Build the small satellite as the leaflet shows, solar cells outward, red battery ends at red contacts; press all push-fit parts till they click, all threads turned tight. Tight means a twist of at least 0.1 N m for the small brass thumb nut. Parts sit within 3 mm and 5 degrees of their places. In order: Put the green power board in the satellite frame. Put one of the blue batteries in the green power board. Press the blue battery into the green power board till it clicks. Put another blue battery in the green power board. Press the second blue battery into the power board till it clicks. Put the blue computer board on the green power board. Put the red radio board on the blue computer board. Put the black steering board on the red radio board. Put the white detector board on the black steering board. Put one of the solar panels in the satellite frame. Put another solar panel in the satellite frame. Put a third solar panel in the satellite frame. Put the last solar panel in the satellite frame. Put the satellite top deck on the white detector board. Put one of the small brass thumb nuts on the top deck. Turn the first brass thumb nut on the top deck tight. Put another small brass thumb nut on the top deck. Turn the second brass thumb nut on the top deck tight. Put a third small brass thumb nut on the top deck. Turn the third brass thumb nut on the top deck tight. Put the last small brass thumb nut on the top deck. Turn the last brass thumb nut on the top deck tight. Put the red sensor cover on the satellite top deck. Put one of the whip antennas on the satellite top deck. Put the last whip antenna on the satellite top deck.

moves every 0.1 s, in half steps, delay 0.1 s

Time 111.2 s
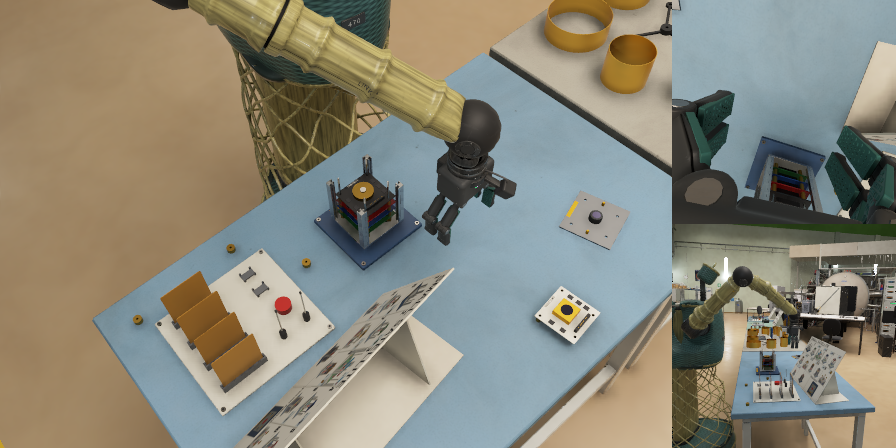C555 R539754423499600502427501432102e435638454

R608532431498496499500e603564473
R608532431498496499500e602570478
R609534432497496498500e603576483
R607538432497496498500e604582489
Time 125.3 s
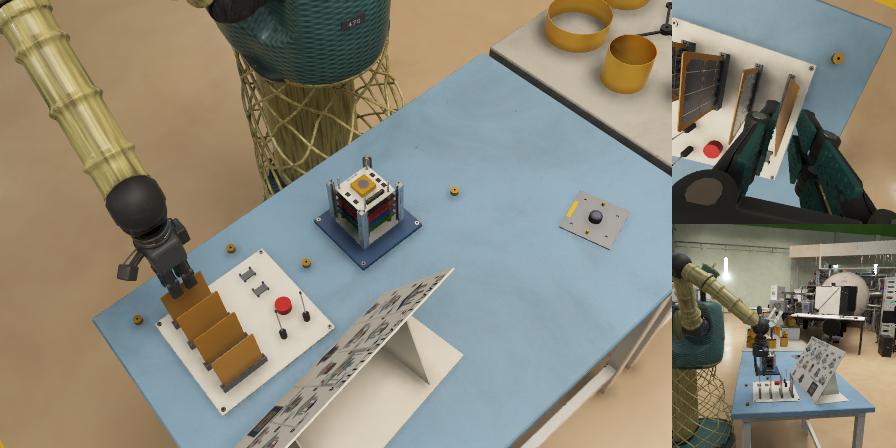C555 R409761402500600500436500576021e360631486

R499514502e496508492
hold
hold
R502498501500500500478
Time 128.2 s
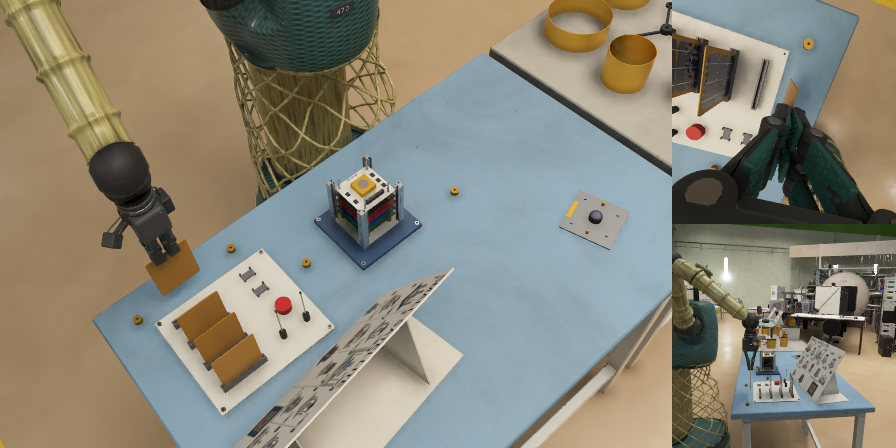C555 R403753414500600500435500576001e358626501

hold
hold
hold
R503478502
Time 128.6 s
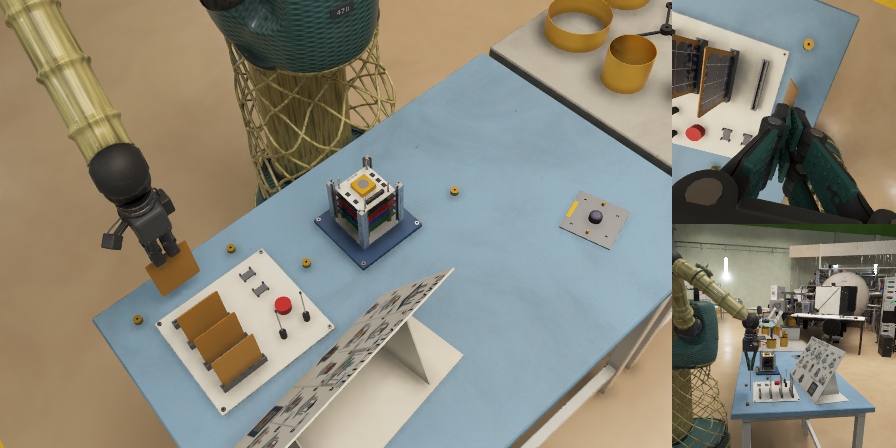C555 R403754413500600501435500576001e358626500

R508456503500496500500e529468522
R525436510500486500500e567440529
R548428518500476500500e590430535
R579438530499460502500e577444529
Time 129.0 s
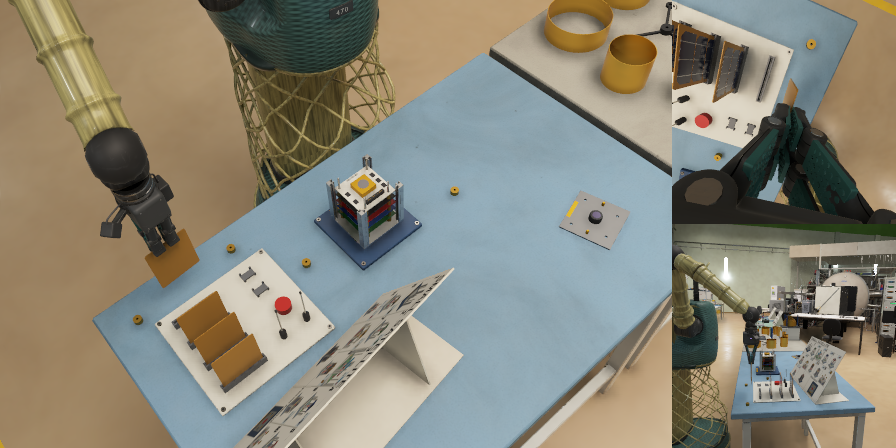C555 R408742415500600500428500570001e370615507

R601456537502448501500e551468518
R608466540502440501500e530482509
R608472537501438498500
R611470539501438498500
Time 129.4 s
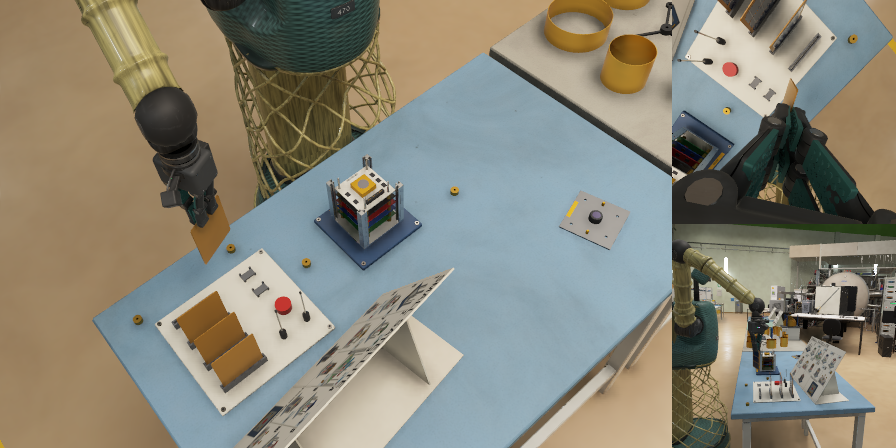C555 R430734423499600500406499534001e379610510

R614468542501438498500e504504491
R616468543501438498500e503508485
R612470542501438498500e506508480
R611468539501438498500e514508476
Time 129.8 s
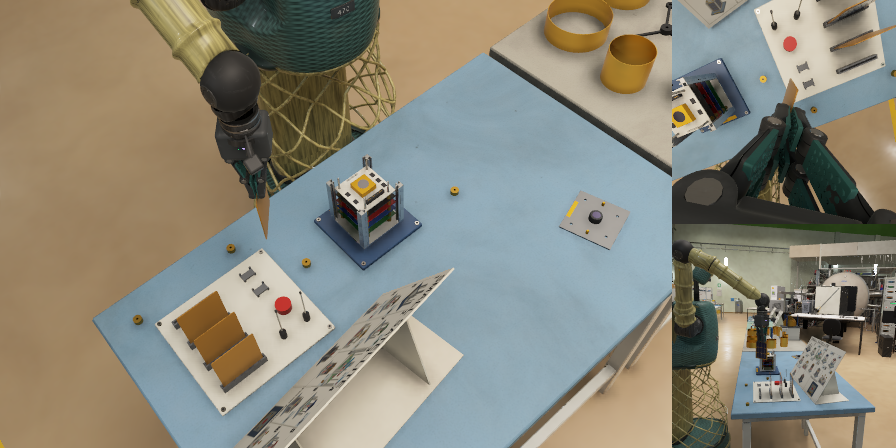C555 R452728431499600500400499494001e381610508

R611468539501440498500e519508472
R608470537501442498500
R598476533502446497500
R576500527502458497500
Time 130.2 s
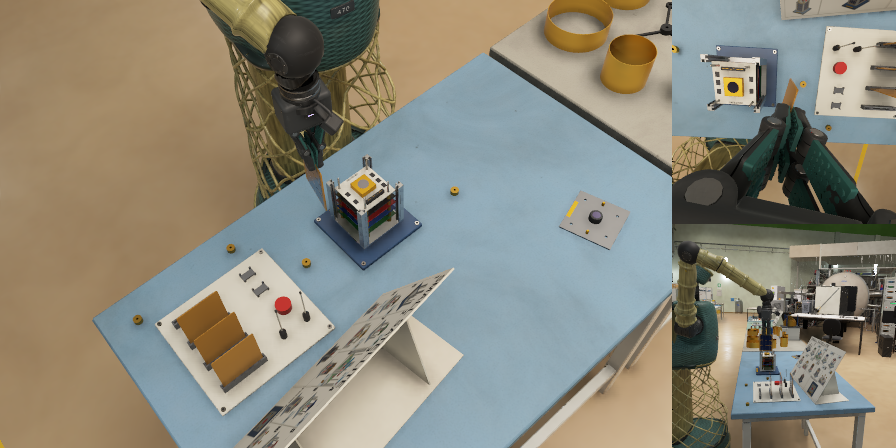C555 R477721441499600500415499447001e389611502

R555526518501470498500
R530538509499484497500e516514470
R511538502499494497500e506514477
R499522502e501508488
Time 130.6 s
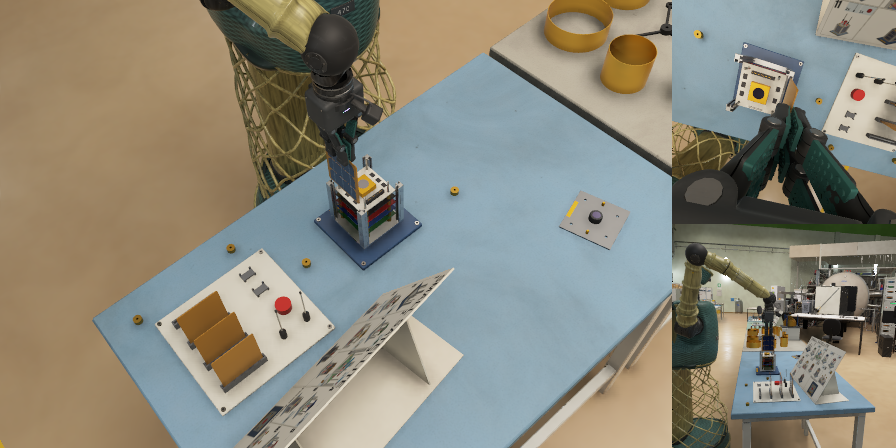C555 R485726443499600501423500436001e393612497

R497506501500500500500e499504497
Re498502499
hold
hold
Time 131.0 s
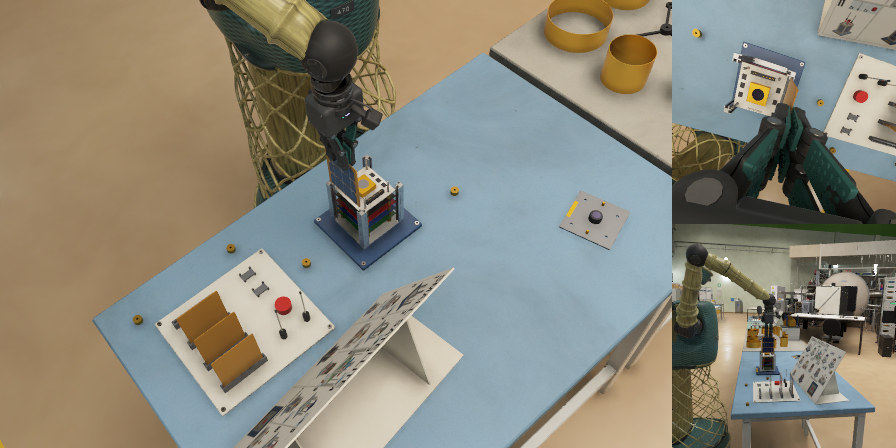C555 R485728443500600501423500436001e393613496

R500502500
R502502501497500501500
R502506501
R502508501
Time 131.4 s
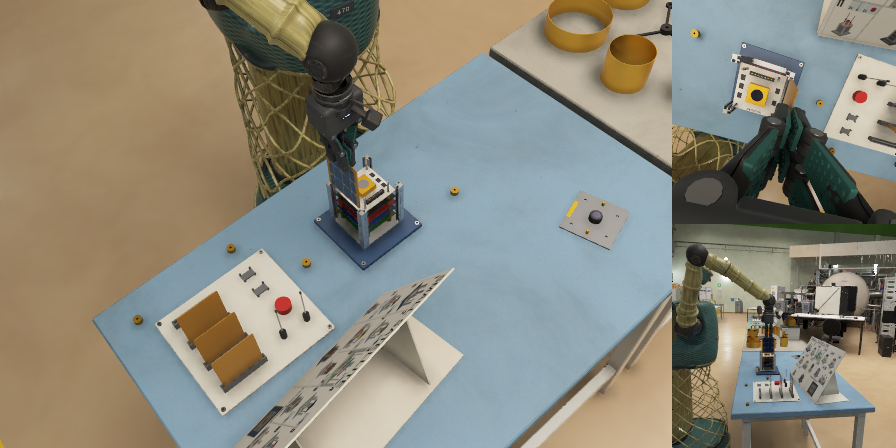C555 R485729443499600500423499436001e394613496

R502510501
R500512500
R500512500
R502510501
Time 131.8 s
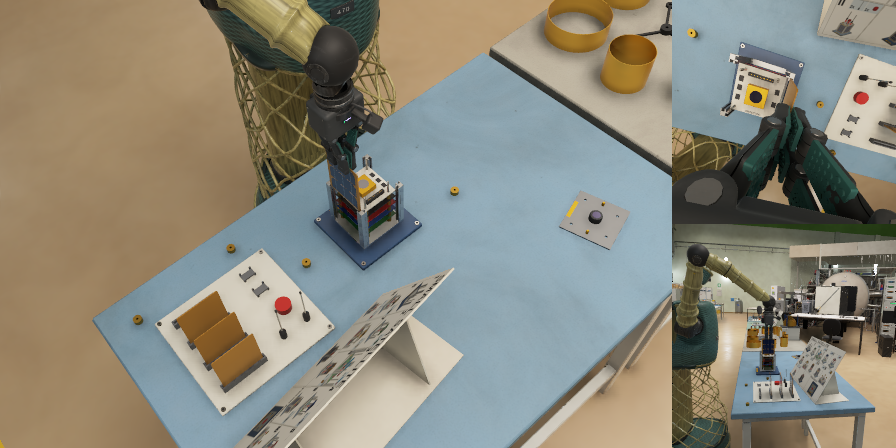C555 R485732443499600500423499436001e395613495

R502508501
hold
hold
hold
R502518501
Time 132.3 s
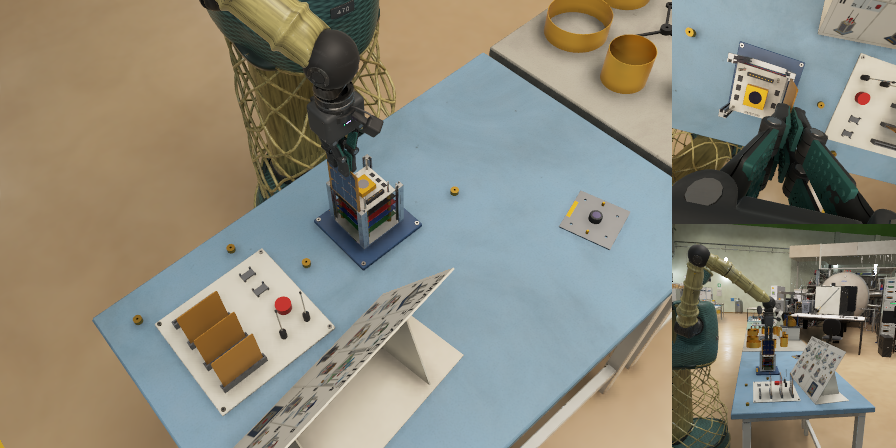C555 R485733443499600500423499436001e395614495

R502538501
R500558500e518514474
R500566500e520518470
R500570500e526518469
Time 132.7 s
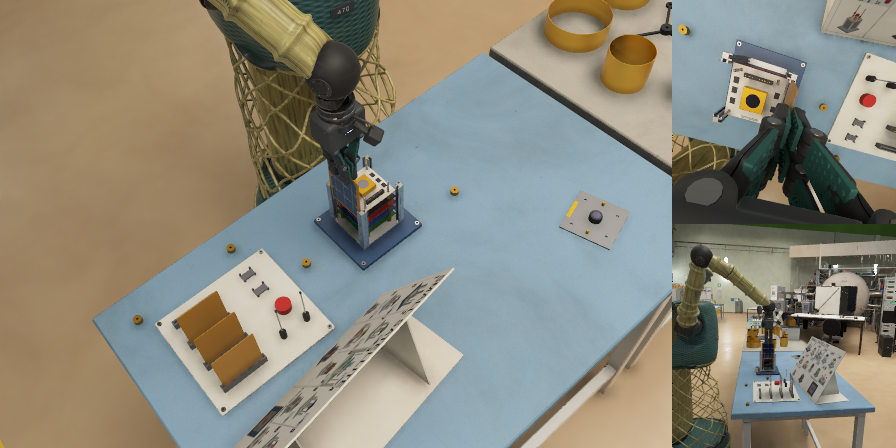C555 R485740443499600500423499436001e398615492

R500566500e528516473
R502556501e526514476
R502542501
R502526501
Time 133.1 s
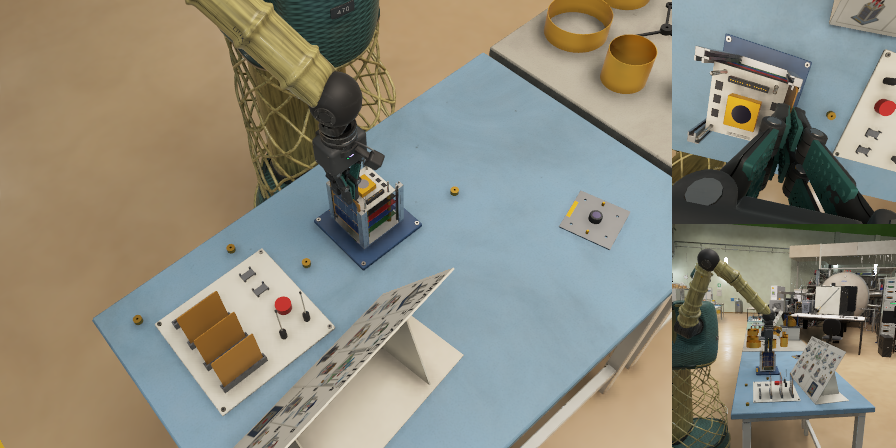C555 R485756443499600500423499436001e405619485

R502516501500500500500
R502508501
hold
hold
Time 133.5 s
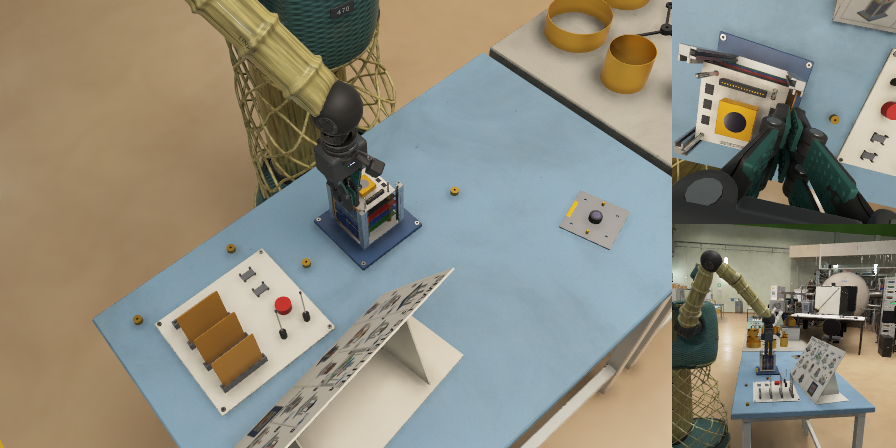C555 R485758443499600500423499436001e406619484

R500500500
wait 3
R502500501500500500510
R502500501500500500506
hold
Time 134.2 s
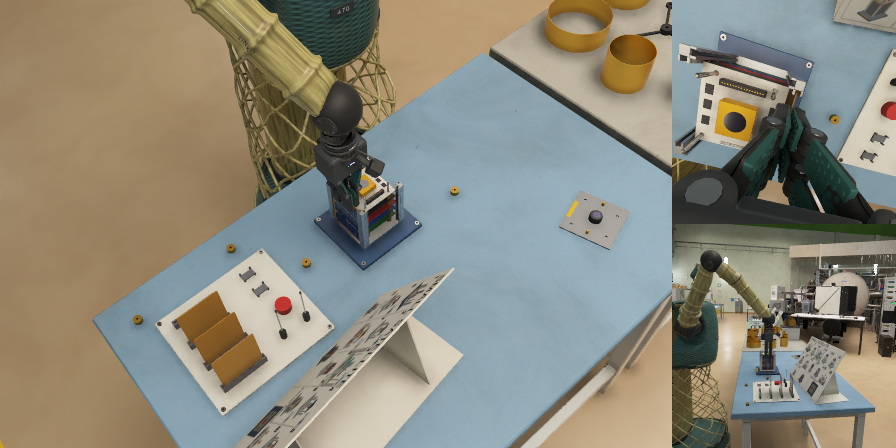C555 R485758443499600500423499436003e406620484

hold
hold
hold
R500476500
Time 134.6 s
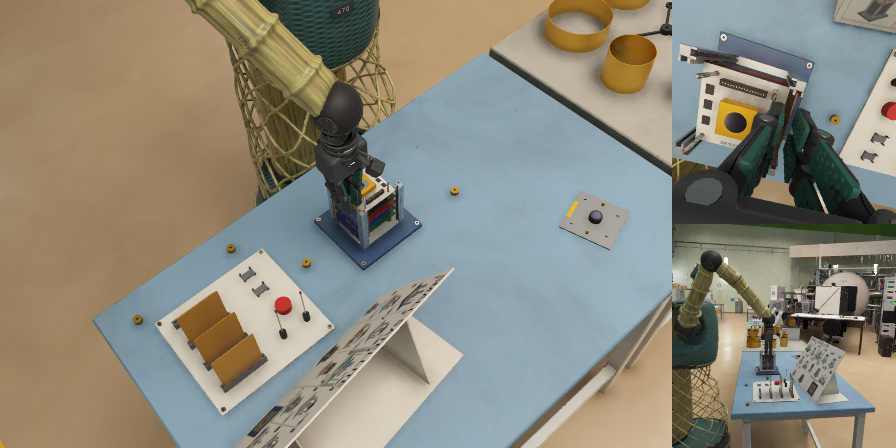C555 R485759443499600500423499436012e406620484

R500454500500500500510
R491436496500494500500
R477432484500484500500e438500516
R453460463500468500500e417524494
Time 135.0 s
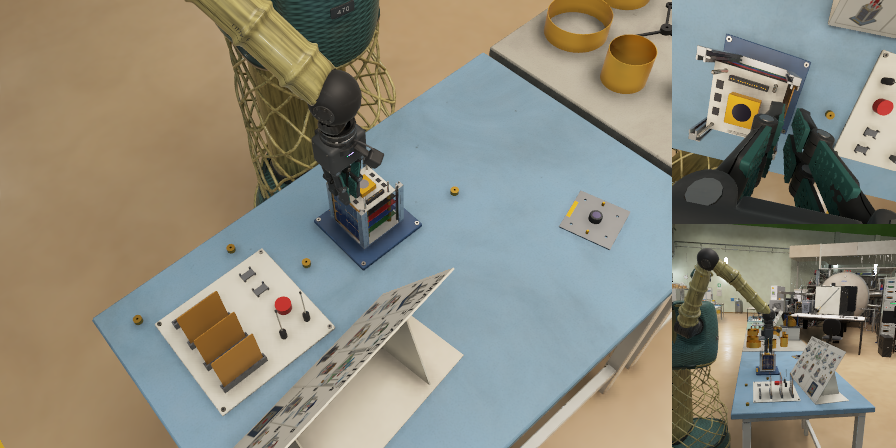C555 R483748442499600500425499433012e397618488

R427494443502450501500e405548476
R406514429502438501500e393568468
R396516422502432501500e387576471
R394516421500428500500e390580476
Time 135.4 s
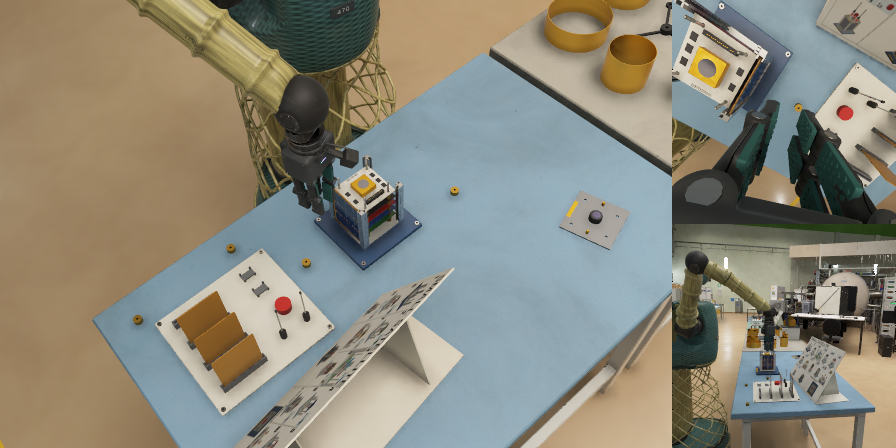C555 R470746431500600500450500413022e381626484

R394518421499428502500e400582483
R393518420499428502500e409582488
R394518418499428502500e418578492
R393516420499428502500e430576493
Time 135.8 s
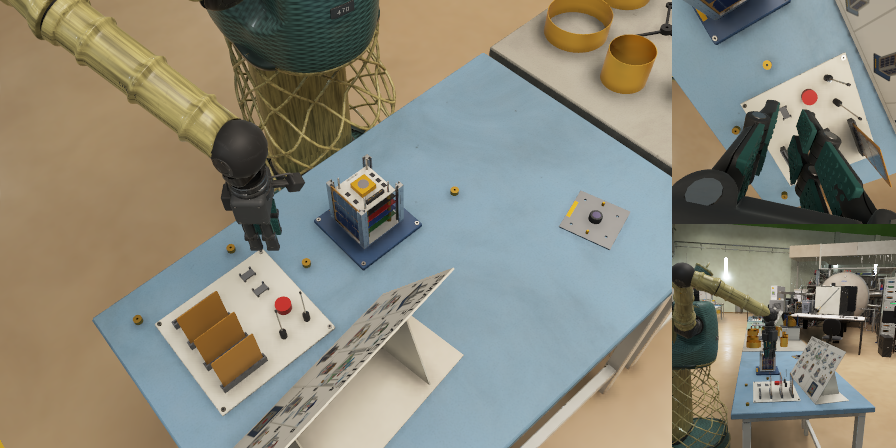C555 R444750412500600501508501400022e354649480

R396516422499430502500e440572495
R409514431499438502500e453560497
R426514445499448502500e467548495
R453522463499466502500
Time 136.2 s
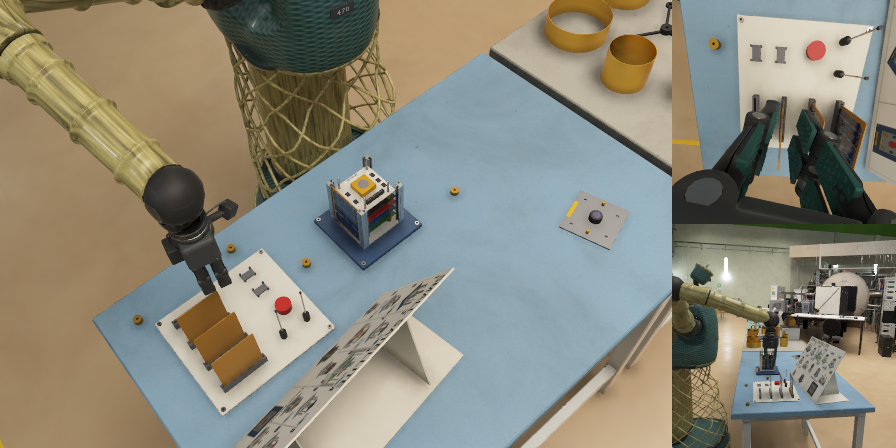C555 R425753397501600501550501413022e344660479

R476528481499482502500
R492520494
hold
R502498501
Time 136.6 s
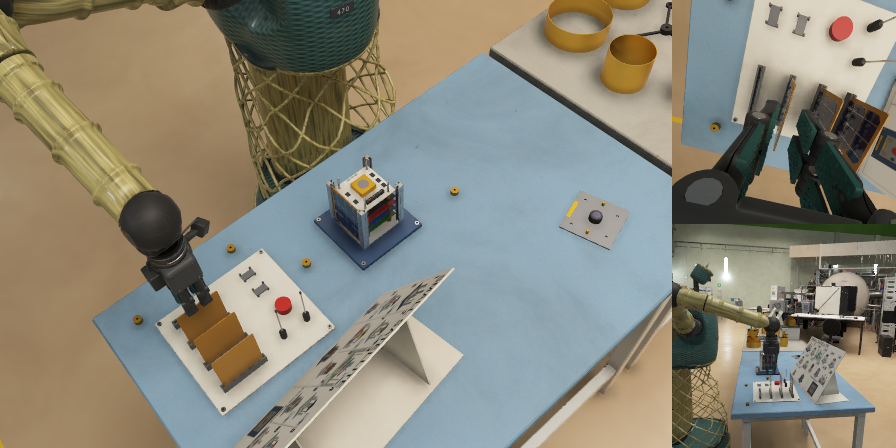C555 R418758392500600501564501423022e342665478

hold
R502502501
R503512499499498502500
R503524499
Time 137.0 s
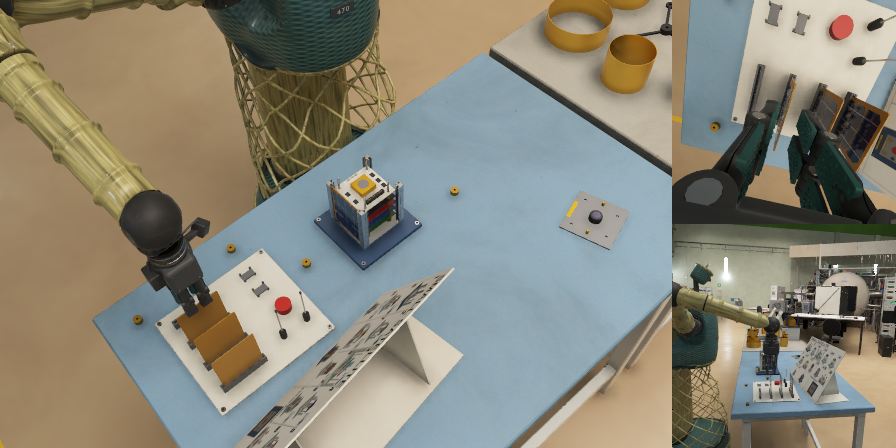C555 R418758392500600501564501423022e342665478

R504528501
R503524502
R502512501
hold
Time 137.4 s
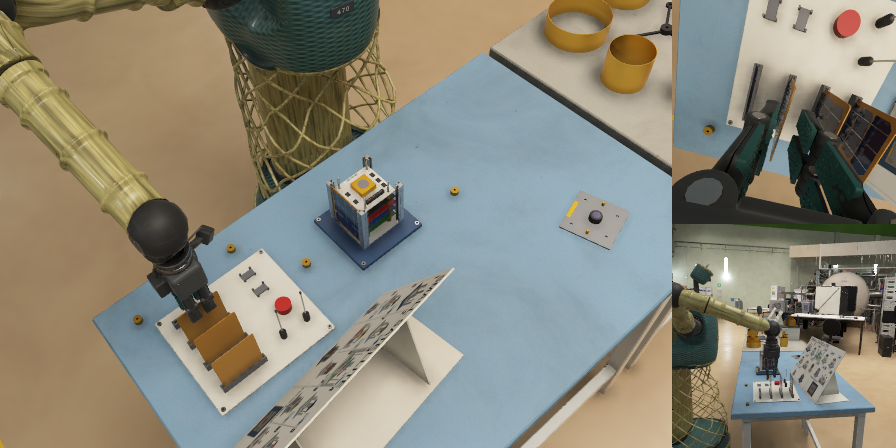C555 R419764392499600500565501424022e343666476

hold
R502498501500500500478
hold
hold
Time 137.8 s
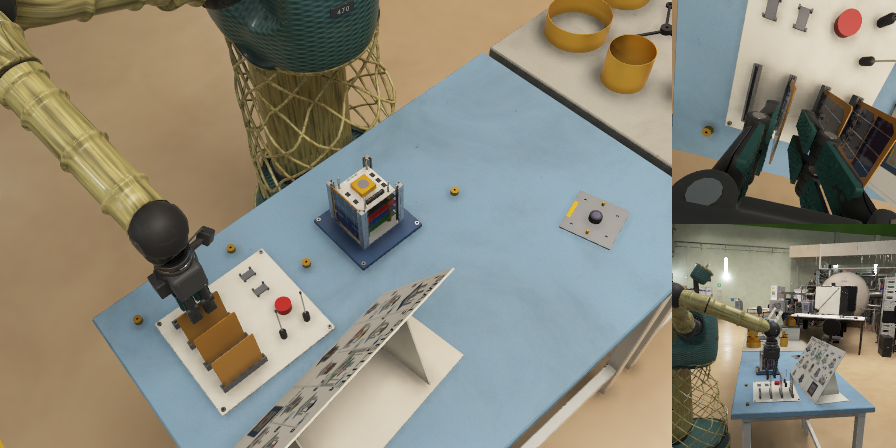C555 R419764392499600500565501424008e343666476

hold
R501500503
hold
hold
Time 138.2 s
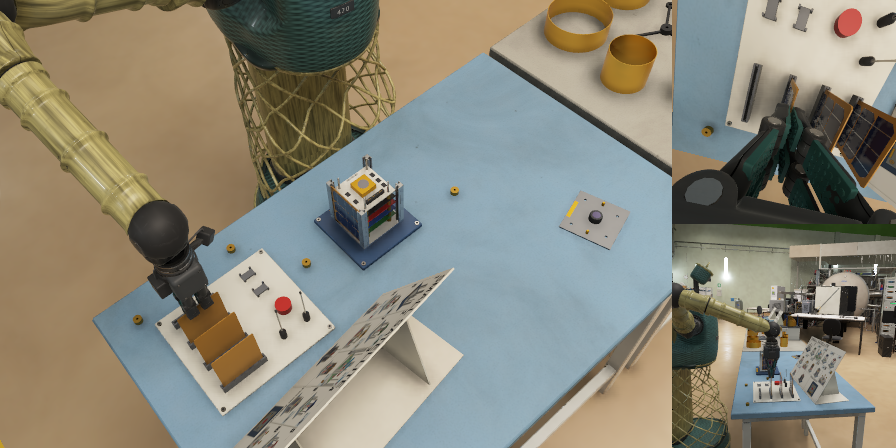C555 R418764392499600500565501424001e343666476

hold
R502478501e494500505
R503452502
R508422506500504500500
R519402515500510500500e503464521
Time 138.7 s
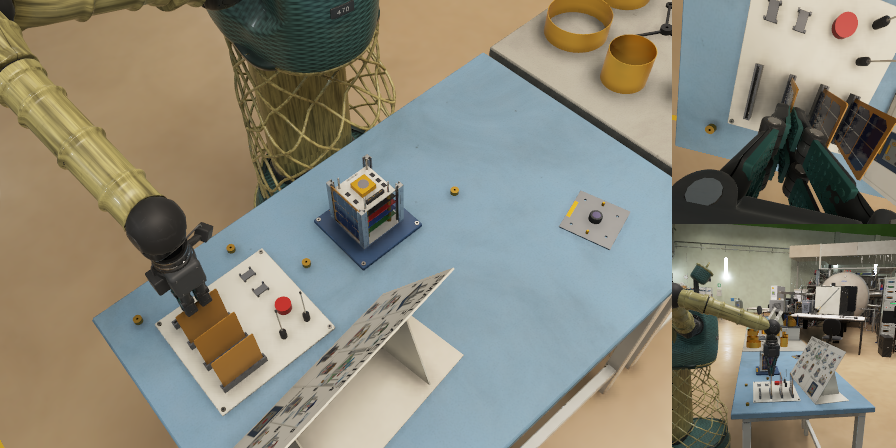C555 R419759392499600500565501424001e342665477

R541400533500520500500e511454522
R563412550500532500500e524442521
R583434564499542502500e538434516
R595456574502548501500e547434513
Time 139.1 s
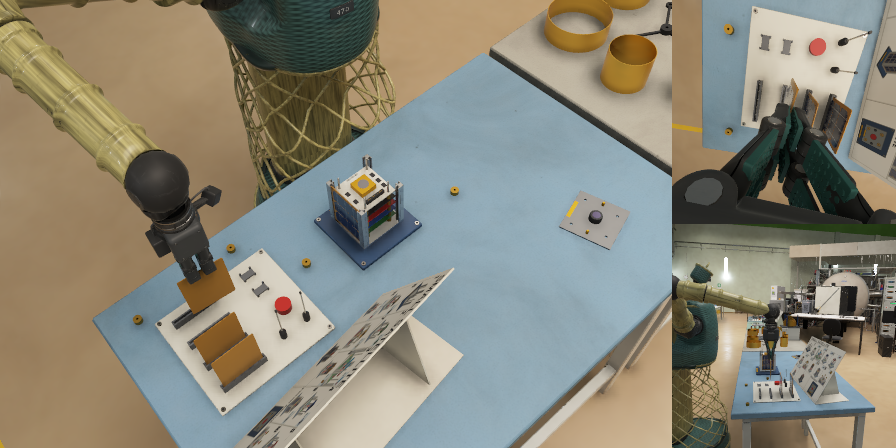C555 R428738400500600500549500413001e347652483

R600468578501550498500e554432513
R600470578501552498500e559432513
R600468578501552498500e565430515
R600468578501552498500e571430520
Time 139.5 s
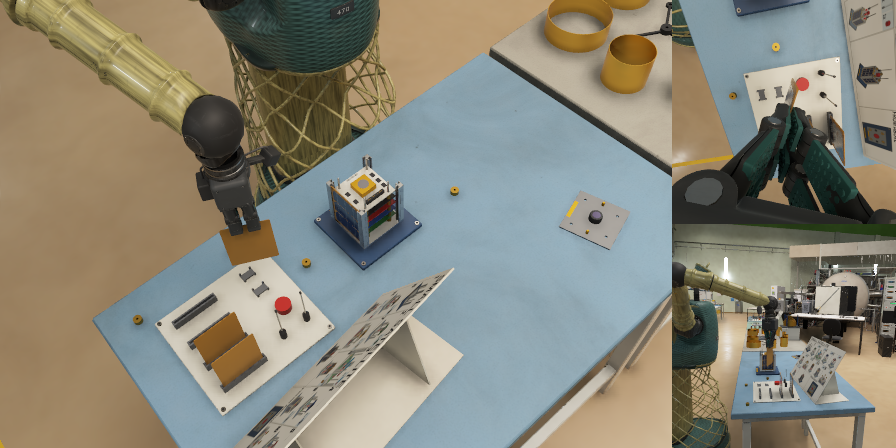C555 R449730416499600500513500401001e360636487

R600470578501552498500e576430523
R600470578501552498500e583430528
R601470579501552498500e587430533
R601468579501552498500e589434536
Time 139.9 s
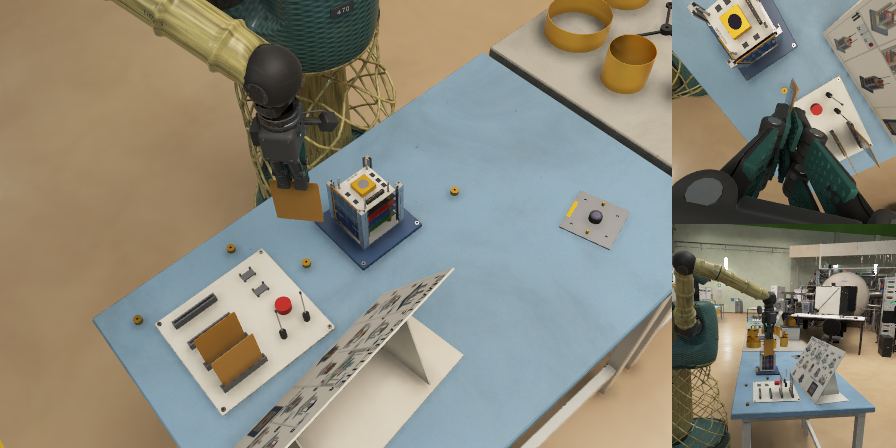C555 R470724433499600500474500403001e378621493

R600468578501552498500e593438541
R598470577500552500500e595442545
R595478574501550498500
R587490567501544498500
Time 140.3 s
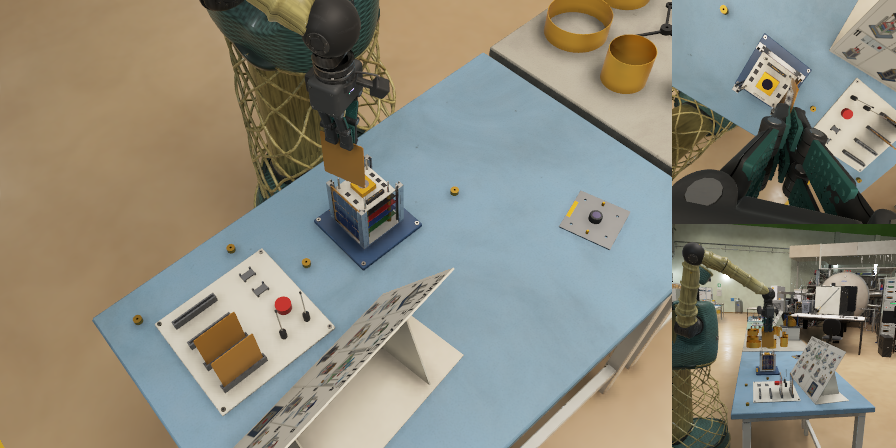C555 R488718447499600500444499417001e393610500

R565524550501534498500
R542554531501522498500
R520560514501510498500
R505546503e520508482
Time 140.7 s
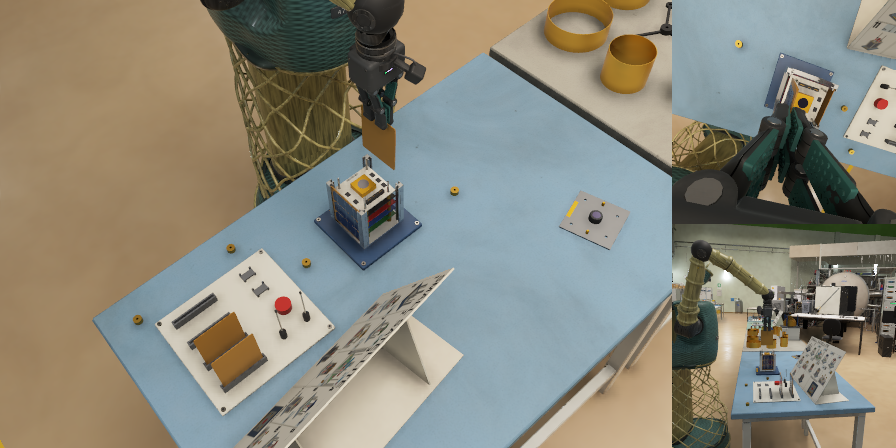C555 R503722459499600500424499435001e411604506

R499526502e505506486
Re501502496
hold
hold
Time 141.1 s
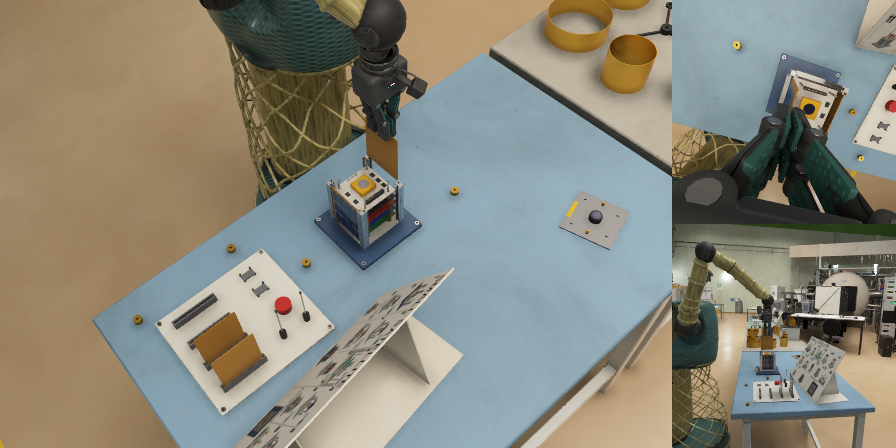C555 R503729459499600501424500435001e413605504

R503500499500502500500
R502502497501502498500
R502506497502502497500
R501508498
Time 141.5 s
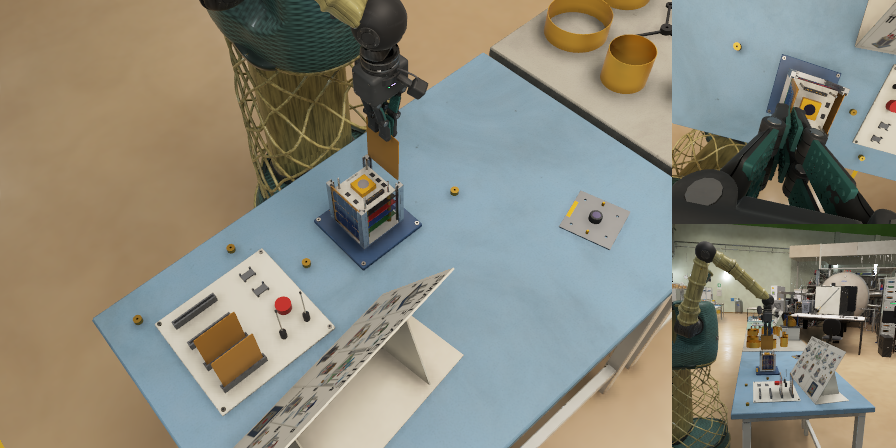C555 R504729459500600501423500436001e414605504

R500510500
R502510501
R502512501
R500512500
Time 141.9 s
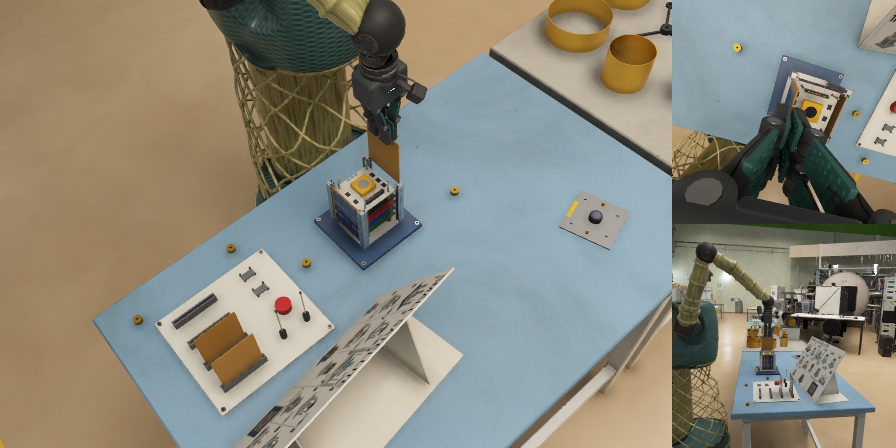C555 R504731459501600502423502437001e414606502

R500512500
R500506500
hold
hold
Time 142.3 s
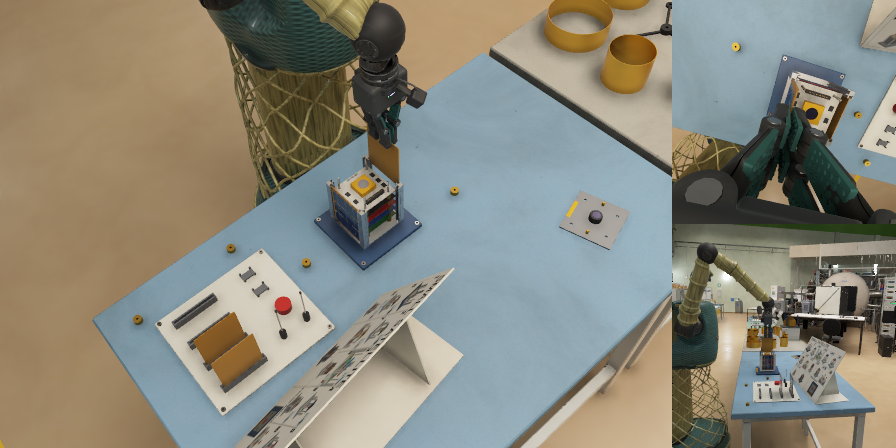C555 R504733458501600502423502437001e415606501

R502518501
R502538501
R503556499e522514474
R502566501
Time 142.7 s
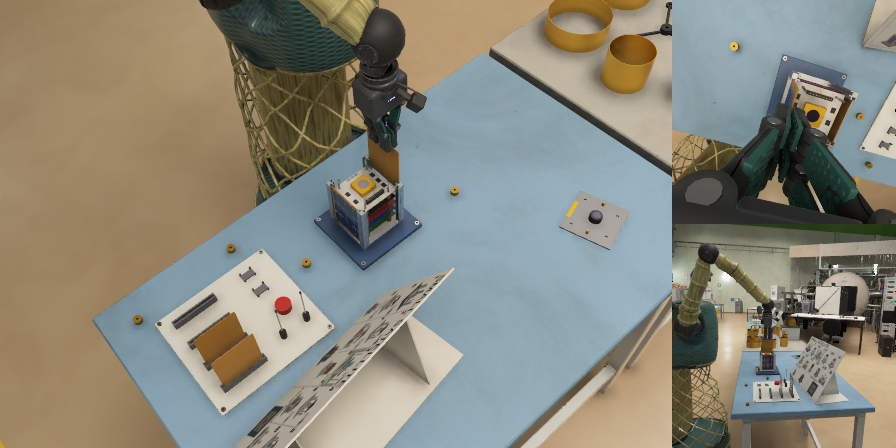C555 R504739459501600502423502437001e418608498

R500570500
R500568500
R500556500
R502542501
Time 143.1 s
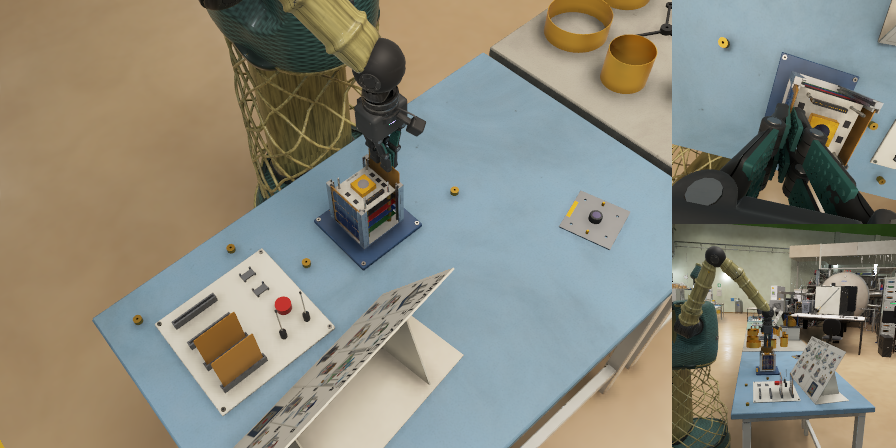C555 R503754459501600502423502436001e426612493

R502526501
R502518501
hold
hold
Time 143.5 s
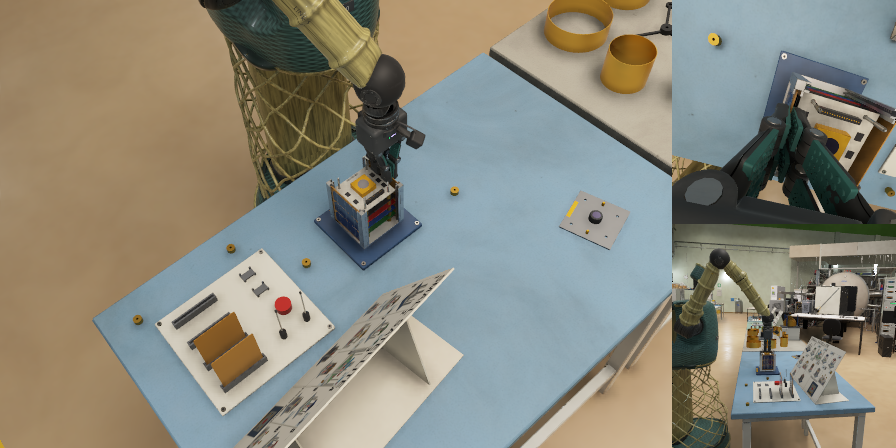C555 R503759459501600501423502436001e429613492

R500500500
hold
hold
hold
R502500501500500500510
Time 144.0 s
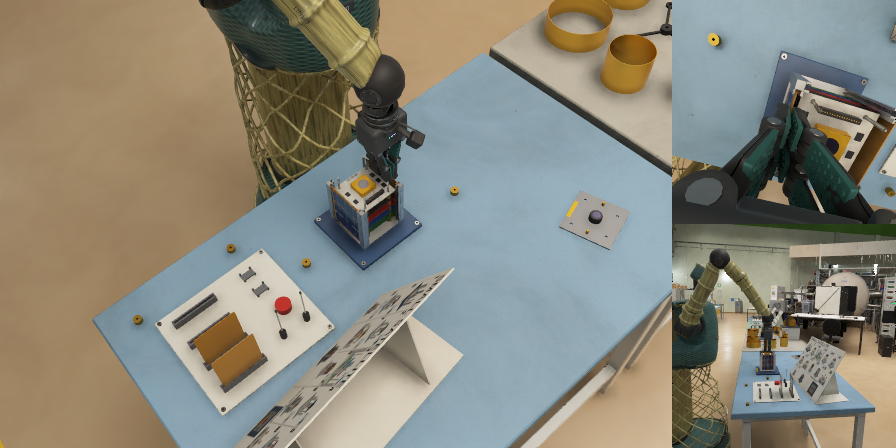C555 R503759459501600501423502436001e428613492

R502500501500500500506
hold
hold
hold
hold
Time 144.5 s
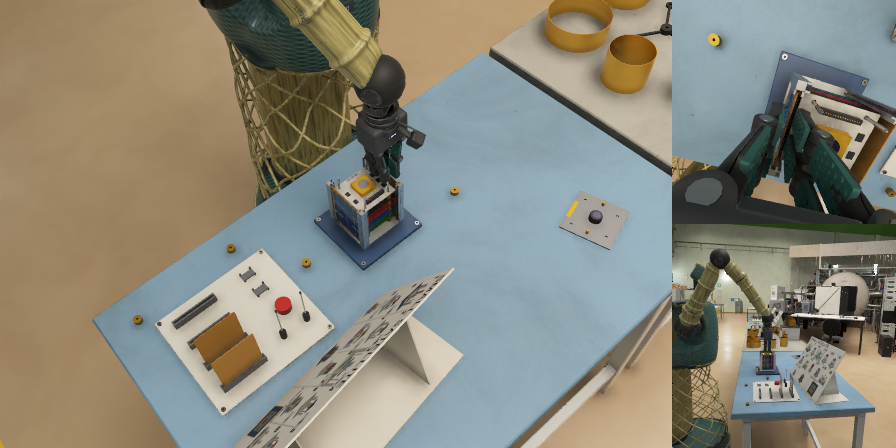C555 R504759459501600501423502436012e428613492

R500480500
R500458500500500500510
R493436495500504500500
R484432484500510500500
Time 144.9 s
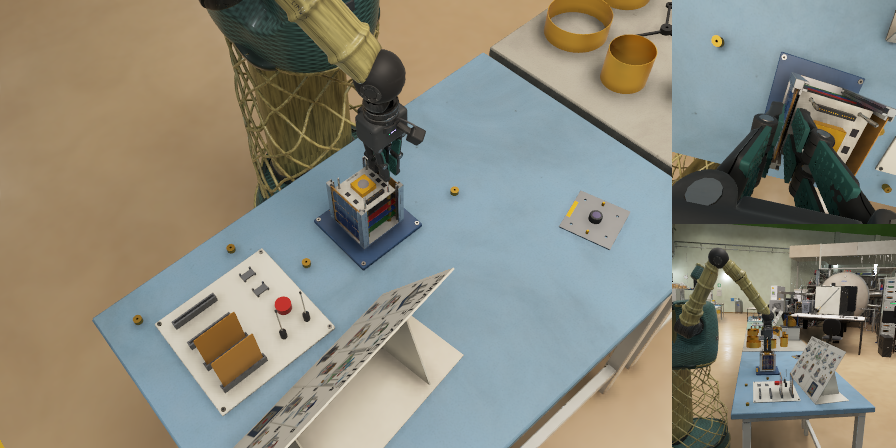C555 R503753458501600502423502437015e424610495

R463454462502522501500e457490514
R441486441502534501500e466500501
R424506419499544502500e472504495
R414510413499550502500
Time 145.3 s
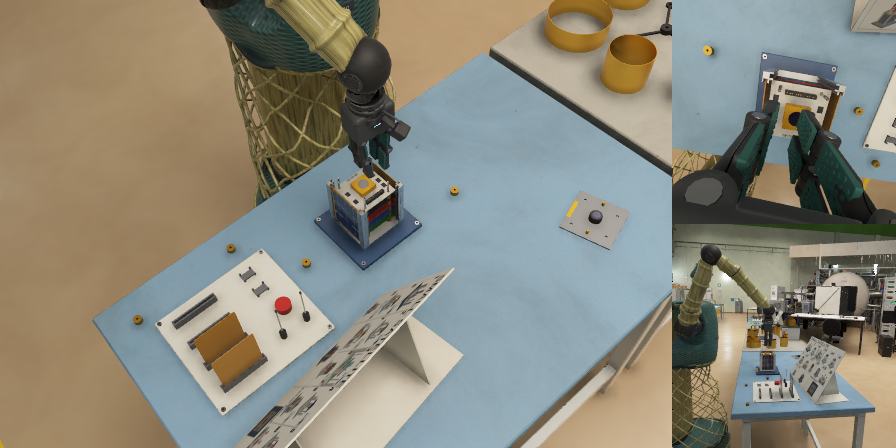C555 R494745449501600502412502453022e415609497

R411510410499554502500
R408510408499554502500
R409512406499554502500e487512484
R409512406499554502500e489516478
